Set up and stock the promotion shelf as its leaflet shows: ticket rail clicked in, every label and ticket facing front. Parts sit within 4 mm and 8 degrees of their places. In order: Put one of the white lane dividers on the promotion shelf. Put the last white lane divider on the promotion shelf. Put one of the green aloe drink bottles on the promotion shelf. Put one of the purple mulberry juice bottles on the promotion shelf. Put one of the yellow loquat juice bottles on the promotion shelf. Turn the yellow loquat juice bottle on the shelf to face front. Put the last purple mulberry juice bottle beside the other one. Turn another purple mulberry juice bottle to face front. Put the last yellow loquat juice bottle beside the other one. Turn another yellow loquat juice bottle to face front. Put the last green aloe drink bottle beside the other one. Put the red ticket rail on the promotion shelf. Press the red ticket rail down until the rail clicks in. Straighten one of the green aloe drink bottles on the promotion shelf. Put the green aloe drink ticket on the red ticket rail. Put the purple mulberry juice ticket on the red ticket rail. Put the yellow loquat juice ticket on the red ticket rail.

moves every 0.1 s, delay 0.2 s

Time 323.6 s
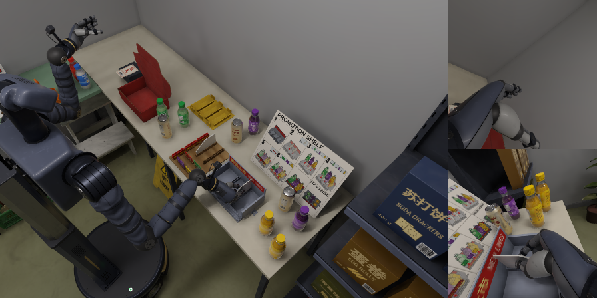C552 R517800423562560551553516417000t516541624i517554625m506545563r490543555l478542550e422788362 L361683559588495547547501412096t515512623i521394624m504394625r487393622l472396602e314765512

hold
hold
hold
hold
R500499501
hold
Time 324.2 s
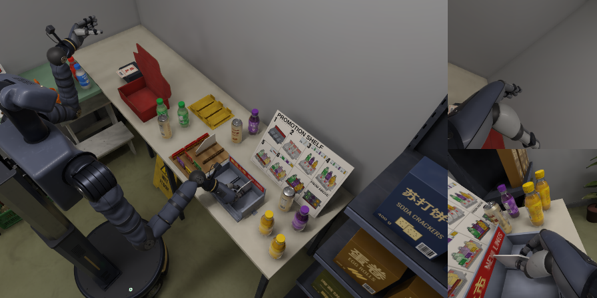C552 R517802423562560551553516417000t516541624i517554625m506545563r490543555l478542550e421788362 L361683559588495547547501412096t515512623i521394624m504394625r487393622l472396602e314765512

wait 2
Rt500505498i500495498
Rt499500500i500499500
Rt500498500i500501500
Rt500497500i500503500
Rt500497500i500504500
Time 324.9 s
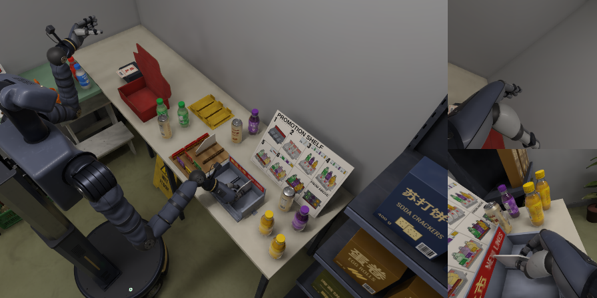C552 R517801423562560551553516417000t515540624i517554625m506545563r490543555l478542550e421788362 L361683559588495547547501412096t515512623i521394624m504394625r487393622l472396602e314765512

Rt500494500i499506500m500500502r500499502l500499501
Rt500494500m500501504r500498506l501498505
Ri499503500m500500505r500499504l501499504
Rm500498508r500497504l501498504
Ri499501500m500497505r500499505l501499504
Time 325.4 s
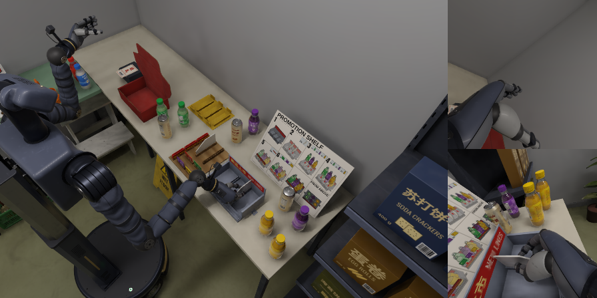C552 R517801423562560551553516417004t515534624i517560625m506545565r490542558l478540552e421788362 L361683559588495547547501412096t515512623i521394624m504394625r487393622l472396602e314765512

R498496498m500499504
R495489496m500500502l500501503
R492480496r500500502l500500502
R490472498m500500502e503498496
R485473509499499499500t500498500i500502500e504499503
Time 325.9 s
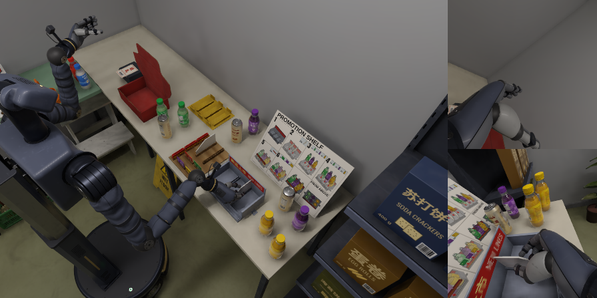C552 R516799423562560551553516417006t515532624i516562625m506543572r490540565l479539558e421788362 L362683559588495547547501412096t515512623i521394624m504394625r487393622l472396602e314765512

R477480525498498498500e501503515
R472489538498498498500e497506524
R471497544498498498500e495506529
R471501546498497498500e493506531
R471502546498497497500e492505531
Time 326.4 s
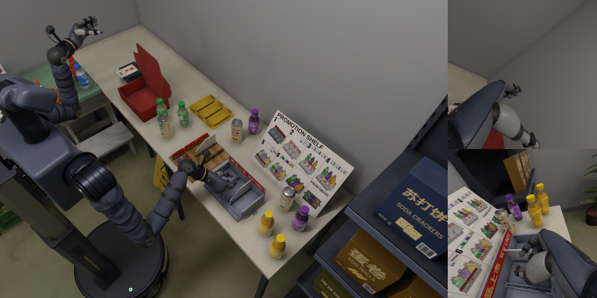C552 R506788431562560551555513418009t515530624i516564625m506543574r490540566l479539560e421789367 L361683559588495547547501412096t515512623i521394624m504394625r487393622l472396602e314765512

R472502546498497497500e494503530
R472502546498497498500e504498527
R471503546499498498500e504497527
R471503545499497497500e496498531
R471502545498497498500e491498534
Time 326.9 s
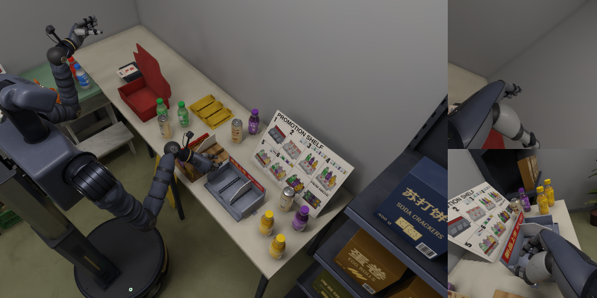C552 R490788457562559551560507420009t515530624i516564625m506543574r490540566l479539560e419790383 L361683559588495547547501412096t515512623i521394624m504394625r487393622l472396602e314765512

R472502545498497498500e490496535
R474504541499497498500e490496531
R479507533499498498500e490496524
R485510523e492497516
R492513513
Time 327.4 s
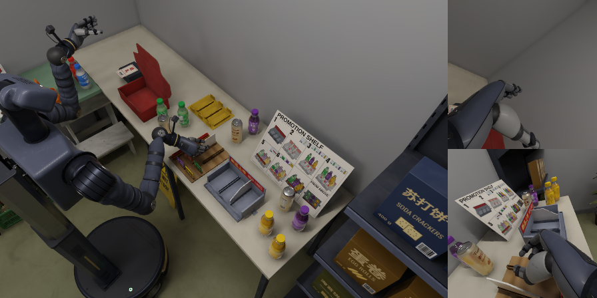C552 R474790481563558553564501423009t515530624i516564625m506543574r490540566l479539560e415789401 L361683559588495547547501412096t515512623i521394624m504394625r487393622l472396602e314765512

R497511505
R499505501
hold
hold
hold
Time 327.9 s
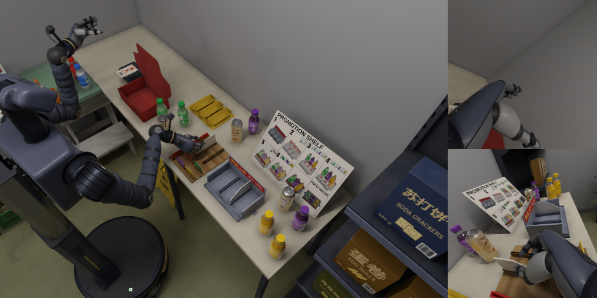C552 R470795488563557553564500423009t515530624i516564625m506543574r490540566l479539560e412788406 L361683559588495547547501412096t515512623i521394624m504394625r487393622l472396602e314765512

hold
R500500499
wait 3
R504504503
R508507506499499500500
R509508508
R509508507
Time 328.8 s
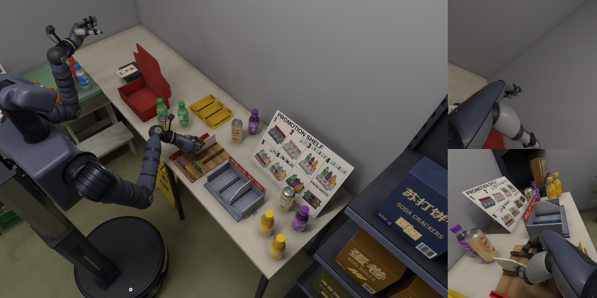C552 R470796488563557553564500423009t515530624i516564625m506543574r490540566l479539560e412788406 L361683559588495547547501412096t515512623i521394624m504394625r487393622l472396602e314765512

R508507506
R506505505
R503503503
hold
hold
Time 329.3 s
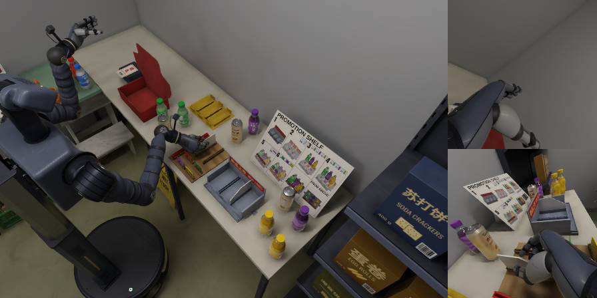C552 R475800492563558553565499424009t515530624i516564625m506543574r490540566l479539560e414786409 L361683559588495547547501412096t515512623i521394624m504394625r487393622l472396602e314765512

Rt500504500i500497500
R500500499t500505500i500496500
hold
Rt500504500i500496500
Rt500504500i500496500
Ri500496500
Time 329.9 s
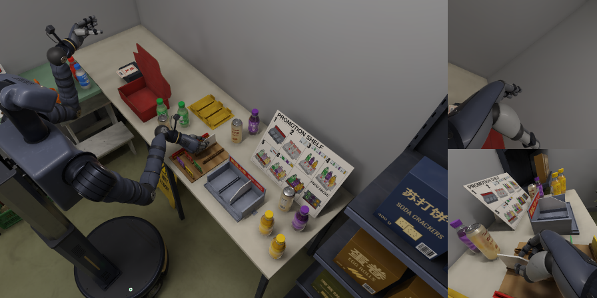C552 R475800492562558553565500424003t515534624i516561625m506543574r490540566l479539560e414786409 L361683559588495547547501412096t515512623i521394624m504394625r487393622l472396602e314765512

Rt500504500i501496500
Rt500504500i501496500
Rt500504500i501496500
Rt500501500i500497500
Rt500504498i500496498m500500499
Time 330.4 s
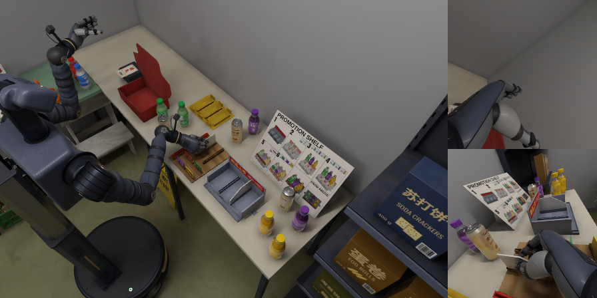C552 R475800492562558553565500424000t515539624i516556626m506543574r490540566l479539560e414786409 L361683559588495547547501412096t515512623i521394624m504394625r487393622l472396602e314765512

Rt500508497i501492497m500500497r500500497l501501498
Rt501512496i502490496
Rt501511496m500500497r500500497l501500497
Ri502489496m500500497r500500497l501500497
Rm500500497
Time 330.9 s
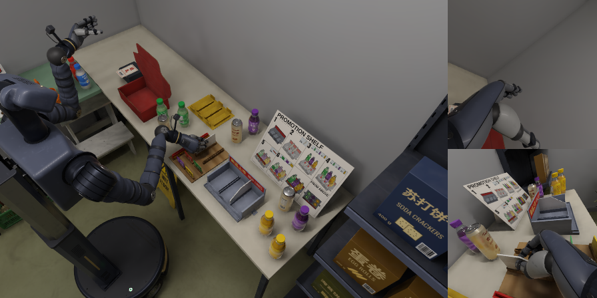C552 R475800492562558553565500424000t515540624i516554625m506543572r490540564l479539558e414786409 L361683559588495547547501412096t515512623i521394624m504394625r487393622l472396602e314765512

Rm500500497r500500497l500500498
R500498500m500500497r500501497l500500498
R500492500
R500484500m500500497r500501497l500501498
R500476498
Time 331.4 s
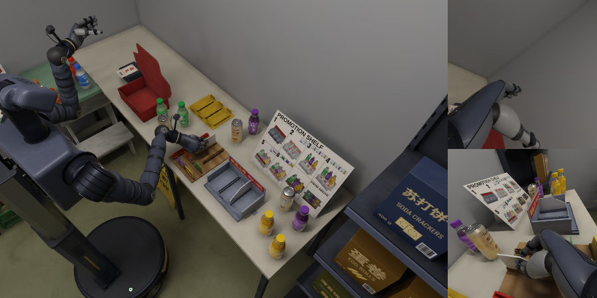C552 R475800492562558553565500424000t515540624i517554625m506543568r490540560l479539554e414786409 L361683559588495547547501412096t515512623i521394624m504394625r487393622l472396602e314765512

R500472493
R502472481m500501498r500501499l500501499e507502489
R503475468e509506478
R504482457e506509468
R506489452t502510497m500501499r499501499l500501499e504509461
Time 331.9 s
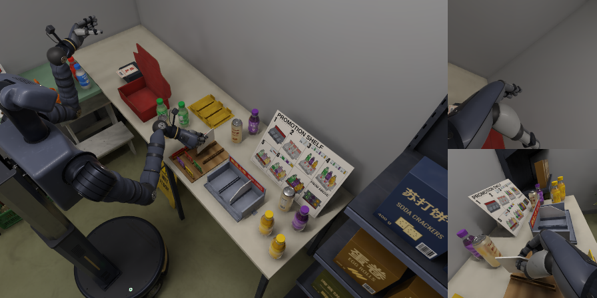C552 R475787488562558553565500424000t515541624i517554625m506544564r490541557l478540552e416786408 L361683560588495547547501412096t515512623i521394624m504394625r487393622l472396602e314765512

R507492451e503507458
R507493450e503505458
R507493451e503503457
R507492451e502500457
R508492451501502500500e501498459
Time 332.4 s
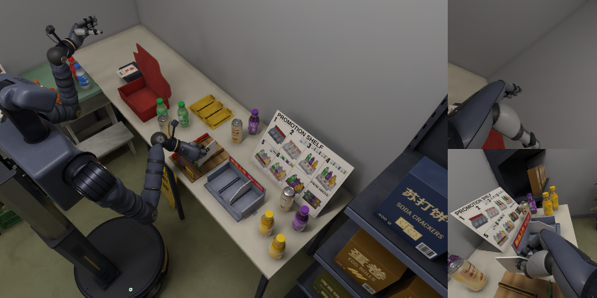C552 R478781463562558553565500424000t515541624i517554625m506545563r490542556l478542551e419790387 L361683559588495547547501412096t515512623i521394624m504394625r487393622l472396602e314765512

R510492451501504501500e500496461
R514492453501504501500e501494463
R519492459501503501500e503493468
R529494478501503501500e511494489
R538498499501504501500e518496511
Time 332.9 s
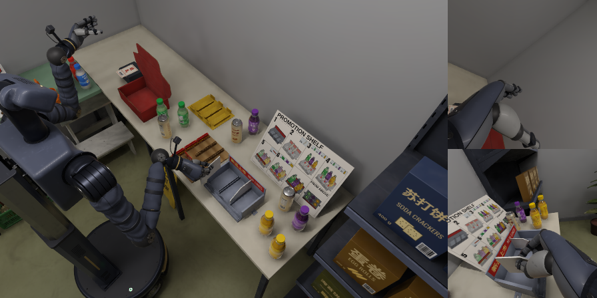C552 R484776436563557552562502422000t515541624i517554625m506545563r490542556l478542551e419789364 L361683559588495547547501412096t515512623i521394624m504394625r487393622l472396602e314765512

R537509515501504501500e517499522
R529521521501504501500e510501522
R518527516502503501500
R508527508502503501500
R502523503
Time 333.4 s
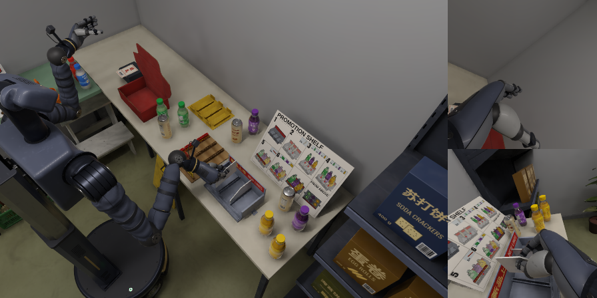C552 R502779435565558549557505418000t515541624i517554625m506545563r490542556l478542551e426787367 L362683560588495547547501412096t515512623i521394624m504394625r487393622l472396602e314765512

R500517502500501500500
R499509501500501500500
hold
hold
hold
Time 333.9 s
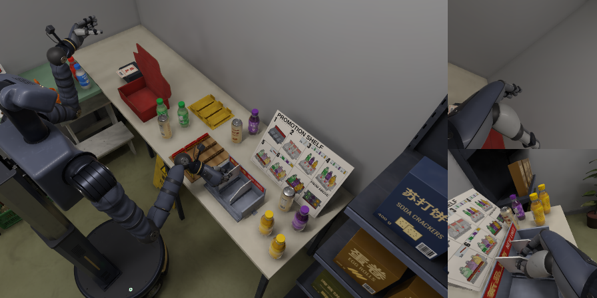C552 R504790438567558547554507416000t515541624i517554625m506545563r490542556l478542551e423789369 L361683559588495547547501412096t515512623i521394624m504394625r487393622l472396602e314765512

hold
R501503500500501500500
R501506501t503510496r500501500
R500507501499501500500
R500507500499501500500
R500506500e501500499
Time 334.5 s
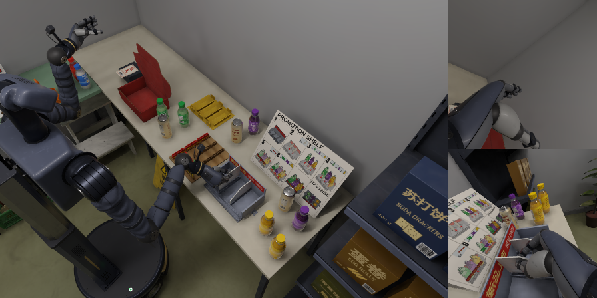C552 R504791438567558547553507416000t515541624i517554625m506545563r490543556l478542551e423789370 L361683559588495547547501412096t515512623i521394624m504394625r487393622l472396602e314765512

R500505500500501500500e501499498
R500505500
R500505500
R500506500
R500508500
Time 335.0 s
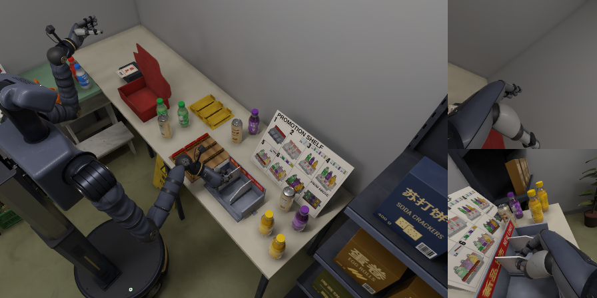C552 R504794438568558545552506415000t516541624i517554625m506545563r490543556l478542551e423789370 L362683559588495547547501412096t515512623i521394624m504394625r487393622l472396602e314765512

R500509500
R500508499
R499505499
hold
hold
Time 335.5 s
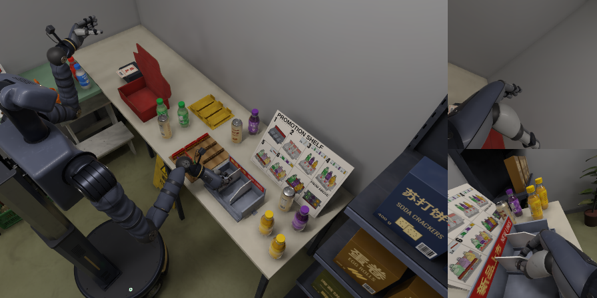C552 R504799438568558545552506415000t516541624i517554625m506545563r490543556l478542551e421789370 L361683559588495547547501412096t515512623i521394624m504394625r487393622l472396602e314765512

hold
Rt501505498i500495498
Rt499500500i500499500
Rt500499500i500502500
Rt500498500i500503500
R500500500t501497500i500504500
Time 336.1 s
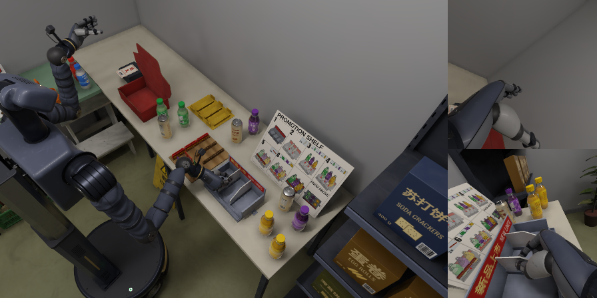C552 R504799438568558545552506415000t515540624i516554625m506545563r490543556l478542551e421789370 L361683559588495547547501412096t515512623i521394624m504394625r487393622l472396602e314765512

Rt500493500i499506500m500500502r500499502l500499501
Rm500498506r500500504l501498505
Ri499504500m500499504r500499505l500499503
Rm500499507r501497505l501499505
Rm500500505r500497504l501499504
